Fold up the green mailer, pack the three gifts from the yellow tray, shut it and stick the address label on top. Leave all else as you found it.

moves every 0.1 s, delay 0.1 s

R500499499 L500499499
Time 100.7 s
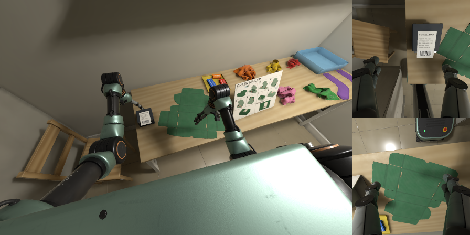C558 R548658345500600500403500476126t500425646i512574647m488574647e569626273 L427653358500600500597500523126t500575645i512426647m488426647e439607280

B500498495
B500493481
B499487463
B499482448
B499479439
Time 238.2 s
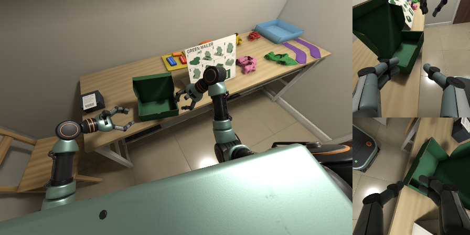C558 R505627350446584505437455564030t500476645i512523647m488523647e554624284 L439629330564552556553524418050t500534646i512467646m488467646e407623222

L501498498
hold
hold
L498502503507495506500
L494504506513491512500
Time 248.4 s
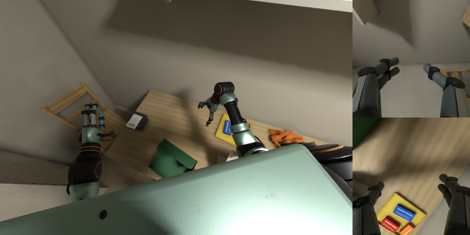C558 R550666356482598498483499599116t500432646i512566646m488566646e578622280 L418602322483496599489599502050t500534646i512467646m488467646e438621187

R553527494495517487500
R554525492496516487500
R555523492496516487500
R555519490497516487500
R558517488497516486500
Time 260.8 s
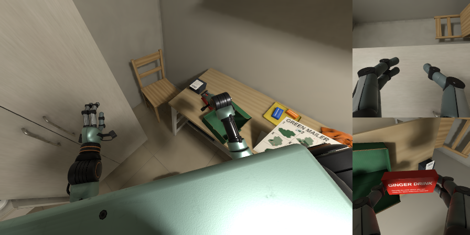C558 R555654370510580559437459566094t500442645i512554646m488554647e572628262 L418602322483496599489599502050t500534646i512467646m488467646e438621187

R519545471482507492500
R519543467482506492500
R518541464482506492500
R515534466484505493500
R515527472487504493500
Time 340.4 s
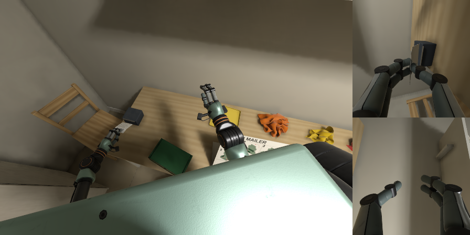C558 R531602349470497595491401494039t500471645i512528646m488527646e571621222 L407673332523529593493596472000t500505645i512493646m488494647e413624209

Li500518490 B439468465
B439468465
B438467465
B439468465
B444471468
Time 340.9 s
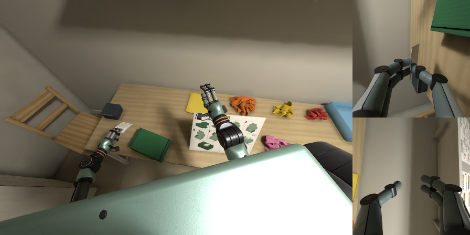C558 R531602349470496595491401494039t500471645i512528646m488527646e573621220 L407673332523529593493596472000t500505645i512493646m488494647e415625208

B448472470
B452474472
B459478476
B465481480
B473485484
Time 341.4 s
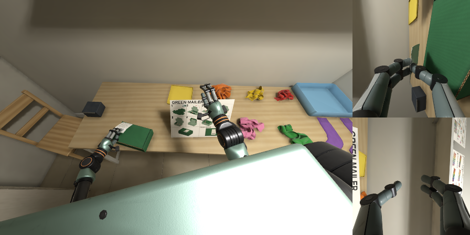C558 R531602349470496595491401493039t500471645i512528646m488527646e573621221 L407673332523529593493596472000t500505645i512493646m488494647e415625209

B480489488
B489494494
hold
hold
hold
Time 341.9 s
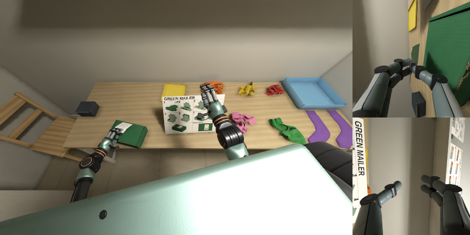C558 R531602349470497595491401494039t500471645i512528646m488527646e573621220 L407673332523529593493596472000t500505645i512493646m488494647e415625209

hold
hold
hold
L501498496
L500499496
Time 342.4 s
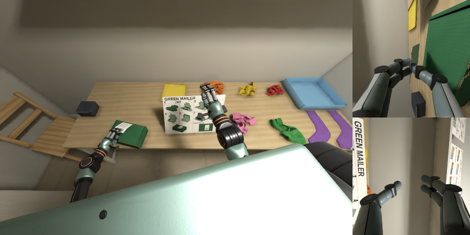C558 R531602349470497595491401494039t500471645i512528646m488527646e573621220 L407673332523529593493596472000t500505645i512493646m488494647e415625208

L501509503
L503518510
L503517509
L501511502
L500508498
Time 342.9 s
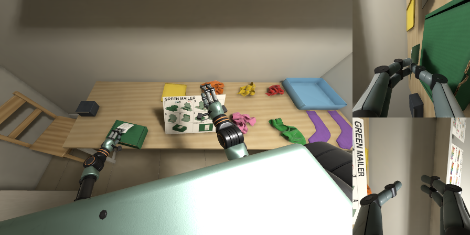C558 R531602349470497595491401494039t500471645i512528646m488527646e573621219 L408680334524529593493596472000t500505645i512493646m488494647e418626213

L500507497
L500507496498500501500
L499509495497500501500
L498509494497500501500
L499509494496500501500
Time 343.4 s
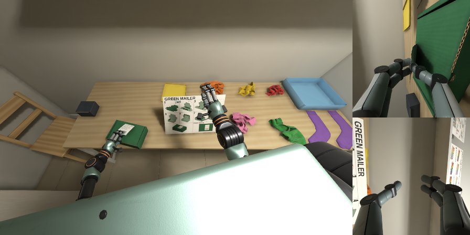C558 R531602349470497595491401494039t500471645i512528646m488527646e574621220 L407684332523532592492595469000t500505645i512493646m488494647e418626214

L500508495495500501500
L500507496494500502500
L499507496493500502500
L499507497493500502500t500484491i500514493m500515493
L501503499491500502500t500494497i500505498m500505498
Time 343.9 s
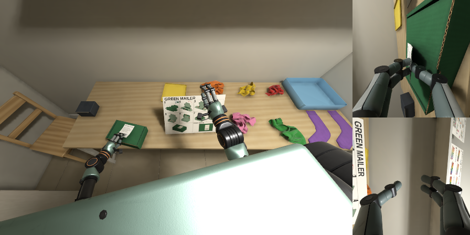C558 R531602349470497595491401494039t500471645i512528646m488527646e574621220 L407690330522543587489590458000t500505645i512493646m488494647e418626214

L502499502487500503500t500501500i500499500m500499500
L502497503486500504500t500502500i500498500m500498500
L501497504486500504500t500503500i500497500m500497500
L502497504483500504500t500501500i500499500m500499500
L502497505479500505500t500506500i500495500m500495500
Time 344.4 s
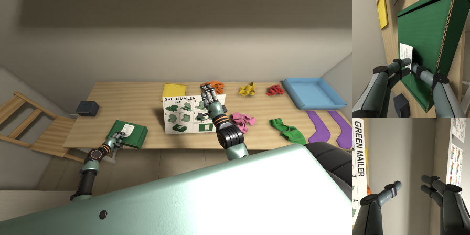C558 R531602349470497595491401494039t500471645i512528646m488527646e573621220 L407690331519563575484578439000t500508645i512491646m488491647e418627215

L501497506476500506500i500497500m500497500
L501498506472500507500t500513500i500491501m500491500
L500499506469500508500t500508500i500497500m500497499
L501499507467499509500t500513500i500492501m500492500
L502500507467500509500i500496500m500496500
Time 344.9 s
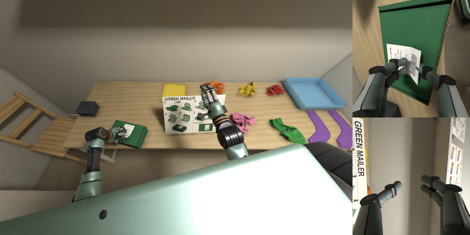C558 R531602349470497595491401494039t500471645i512528646m488527646e573621220 L408690334508595531477532408020t500521645i512484646m488484646e424627240

L503501506470500508500t500509500i500494500m500494500
L502502505473500507500
L502504503478500505500
L502505501488501503500t500499500i500499500
L501506499t500498500
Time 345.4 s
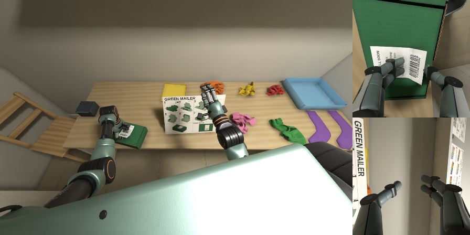C558 R531602349470497595491401494039t500471645i512528646m488527646e573621219 L408692335497599489476489404034t500530645i512478646m488479646e429618264

Lt500497499i500503499m500503499
L500503496500500500500t500497499
L499502493t500499500i500499500m500499500
L499500491t500504501i500491501m500490501
L498499489t500512501i500481501m500481501
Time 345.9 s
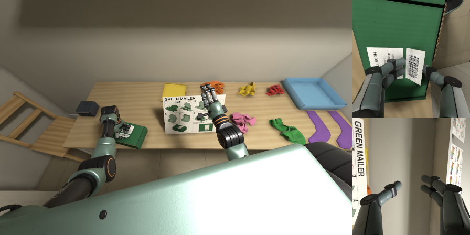C558 R531602349470497595491401494039t500471645i512528646m488527646e573621219 L408692334497599488476488404030t500527645i512480645m488480645e429618265

L498499490t500514500i500480501m500480501
Lt500514500i500481501m500481501
L500501496t500508500i500486500m500486500
Lt500501501i500489501m500489501
hold
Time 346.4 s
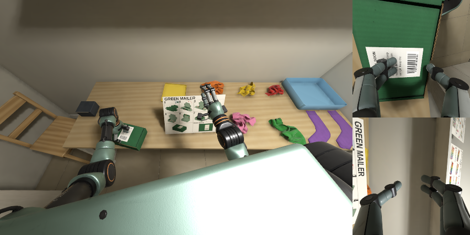C558 R531602349470497595491401494039t500471645i512528646m488527646e573621220 L407692332497599489476488404064t500542645i512461646m488460646e429620263

L501502503t500498500
L501502507
L501503511i500495501m500496501
L500503513i500496501
L500504513i500497501m500497501
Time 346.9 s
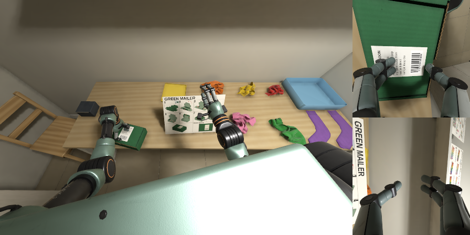C558 R531602349470497595491401494039t500471645i512528646m488527646e573621220 L407691336497599489475488404063t500540645i512459646m488459646e428618266

L500504513
L500504513i500496501m500496501
L500504513
L501504511
L501504506
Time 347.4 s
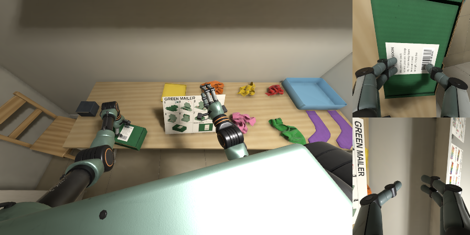C558 R531602349470497595491401494039t500471645i512528646m488527646e573621220 L407691343497599489475488404059t500539645i512463646m488463646e427611276

hold
Li500493501
Li500492501m500493501
Lm500492501
hold
L500503498501500499500
L500498493505500498500i500491501m500491501
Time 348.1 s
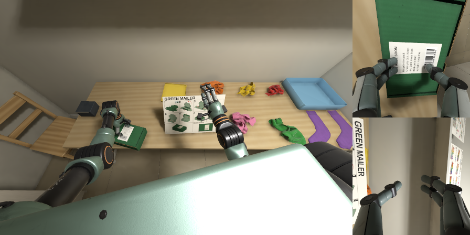C558 R531602349470497595491401494039t500471645i512528646m488527646e573621220 L407691343497599490475489404060t500539645i512462647m488462647e427611275

L501494489508501498500m500493500
L500490486509502498500i500501500m500501500
L501490483511501497500i500505499m500505499
L505494475515500496500i500506499m500506499
L508498468518500495500
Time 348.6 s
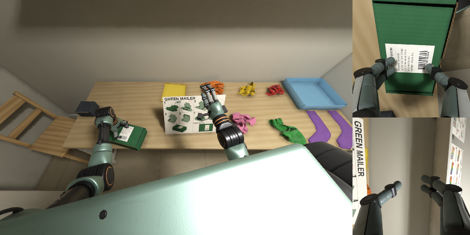C558 R531602349470497595491401494039t500471645i512528646m488527646e574621219 L408688335502600510474510404062t500539645i512460647m488460647e428624253

L509497464521501494500m500502500
L508495462523501493500
L507502466523500493500i500501500
L505512475522500494500
L502519488514500496500
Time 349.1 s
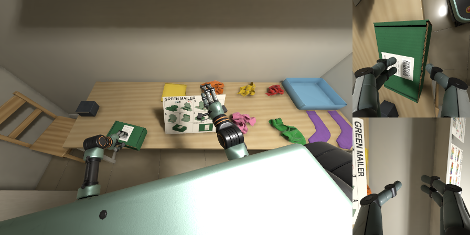C558 R531602349470496595491401494039t500471645i512528646m488527646e574621220 L412688320512589543476545414061t500539645i512462646m488462647e424628221

L501521499506500498500
L502515508
L503506512
L502499513
L502499512
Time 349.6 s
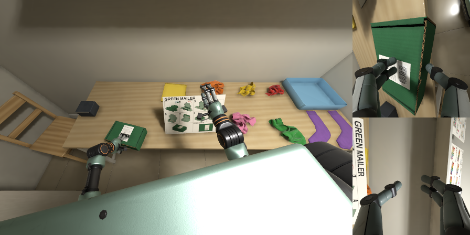C558 R531602349470497595491401494039t500471645i512528646m488527646e573621219 L413695323514585551477553418061t500540645i512462647m488462647e424628218

L502498512t500499500
L502499512
L503499514
L503499513t500499500i500503500m500503500
L500494505t500496500
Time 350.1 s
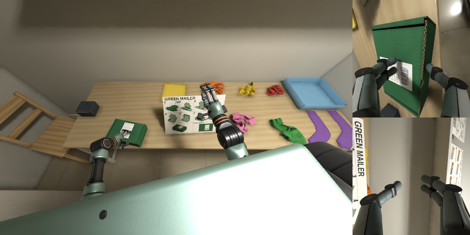C558 R531602349470497595491401494039t500471645i512528646m488527646e573621220 L414695330514585551477553418060t500540645i512462647m488462647e426629225

L498490494t500494500i500504500m500504500
L497486492496500501500t500493499i500505499m500505499
L498485496491500502500t500492499i500506499m500506499
L499483505486500504500t500499500i500501500m500501500
L500483511483500505500t500497501i500504501m500504501
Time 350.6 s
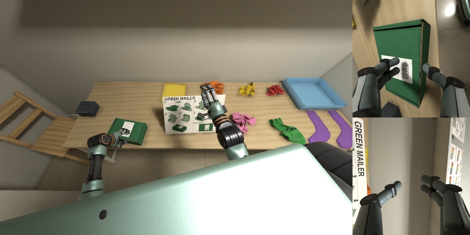C558 R531602349470497595491401494039t500471645i512528646m488527646e574621220 L413688330511591541476542413045t500531645i512469646m488469646e426629229

L500488510487500504500t500494499i500505500m500505500
Lt500499500i500501500m500501500
Lt500495499i500504499m500504499
Lt500501501i500500501m500500501
hold
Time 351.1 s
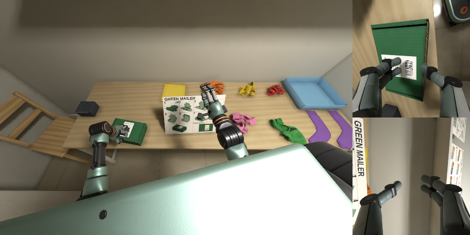C558 R531602349470497595491401494039t500471645i512528646m488527646e574621219 L413686331508595530474531408038t500527645i512472646m488472646e428628237

hold
L500499500
hold
L499500502498499500500t500498500i500502500m500502500
L496501509495498501500t500494499i500505499m500506499
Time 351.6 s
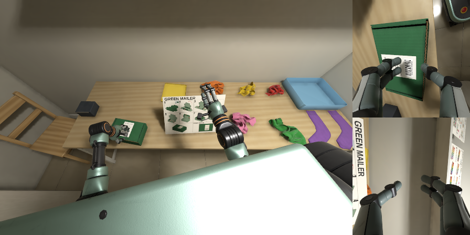C558 R531602349470497595491401494039t500471645i512528646m488527646e573621220 L413686332508595529475530408039t500529646i512472647m488472647e428628238

L493502516492497502500t500498500i500503500m500503500
L492503519490497502500t500495499i500505499m500505499
L493503519490497502500t500488496i500510497m500510497
L493502519490497502500t500498500i500502500m500502500
L493502518490497503500t500503502
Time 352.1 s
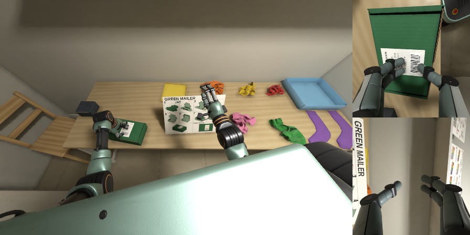C558 R531602349470497595491401494039t500471645i512528646m488527646e573621219 L408688341503599512479513403020t500518643i512481645m488481645e427622257

L493502518490497503500t500506502m500496501
L493503515492498502500
L494506508496499501500i500499500
L495509501
L495510498
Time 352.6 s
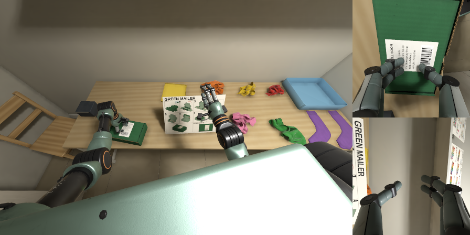C558 R531602349470497595491401494039t500471645i512528646m488527646e573621219 L405691347500600501482501402030t500524645i512477647m488477646e425612272

L499507499
L507503498
L515503496m500499501
L519503495i500498501
L521502495
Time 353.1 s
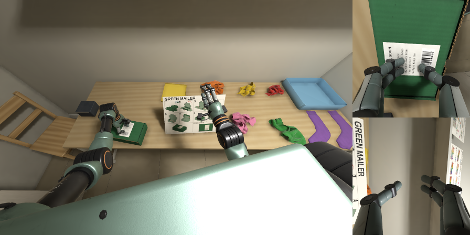C558 R531602349470497595491401494039t500471645i512528646m488527646e573621220 L409693347500600502482502402028t500524645i512478646m488478646e428614272

L521502494m500498501
L518503494t500507500i500490501m500490501
Li500488501m500488501
L504503497500500499500i500488501m500488501
Lt500510500i500481500m500481500
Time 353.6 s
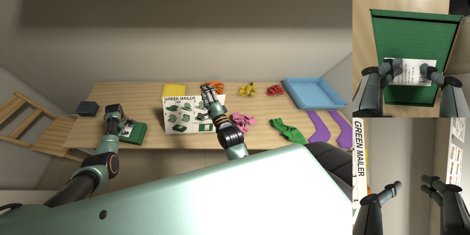C558 R531602349470496595491401494039t500471645i512528646m488527646e573621220 L415693346500600502482502402041t500530645i512472646m488472646e431616269

L501503499500500500500t500506500i500485500m500485500
L501503499501500500500t500512500i500478499m500477499
L499502499t500511500i500480499m500478499
L491502499t500512500m500486499
L484502500t500511501i500502501m500502501
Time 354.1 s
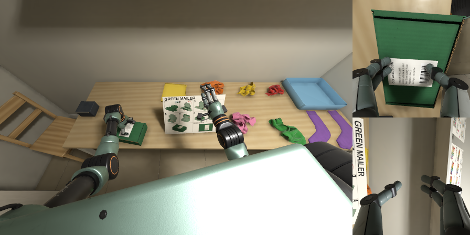C558 R531602349470497595491401494039t500471645i512528646m488527646e573621219 L413693346500600503482503402081t500543645i512446645m488445645e430616269

L481502500t500508500i500508501m500509501
L480502501i500509501m500509501
L480502500t500495500i500505501m500505501
L483500500t500493500i500503501m500503501
L490495499t500496501i500500501m500500501
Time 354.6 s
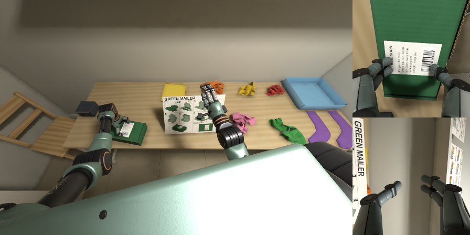C558 R531602349470497595491401494039t500471645i512528646m488527646e573621220 L404693348501600504482504402077t500547645i512453646m488453646e424613272

L496488499500500500500t500505500i500496500m500496500
L500480499t500509500i500494500m500494500
L500473498t500508500i500494500m500494500
L499467496
L497464495
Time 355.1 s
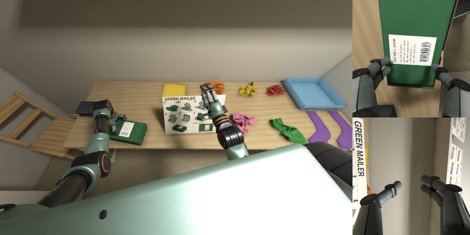C558 R531602349470497595491401494039t500471645i512528646m488527646e573621219 L403682347501600504482504402090t500554646i512447647m488447647e424615268

L496462494
L496467494500500500500
L497481496
hold
hold
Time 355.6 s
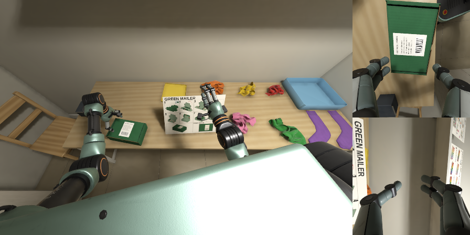C558 R531602349470497595491401494039t500471645i512528646m488527646e574621219 L401669345501600504482504402091t500555646i512446647m488446647e423616266

hold
hold
hold
hold
hold
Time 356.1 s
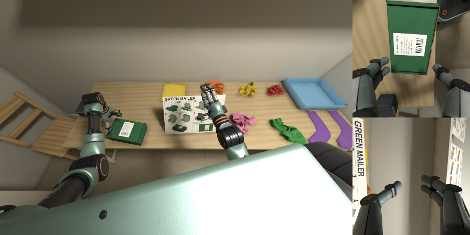C558 R531602349470497595491401494039t500471645i512528646m488527646e574621219 L401669345501600504482504402091t500555646i512446647m488446647e423616266

hold
hold
hold
hold
hold
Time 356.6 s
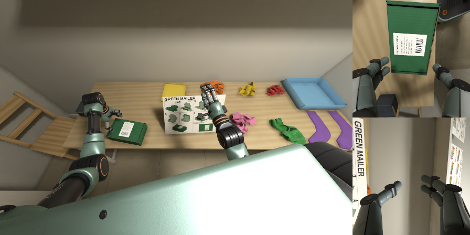C558 R531602349470497595491401494039t500471645i512528646m488527646e574621219 L401669345501600504482504402091t500555646i512446647m488446647e423616266

done
